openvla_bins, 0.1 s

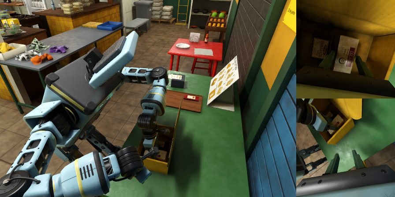R -33 289 722, 12 48 87, 70 58 -42, 40. L 36 284 950, 20 84 50, -27 54 -79, 65. Base. Camera 810, 1 -82 -57

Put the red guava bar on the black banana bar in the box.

128 128 128 128 128 128 93 128 121 123 128 128 128 150 128 128 128
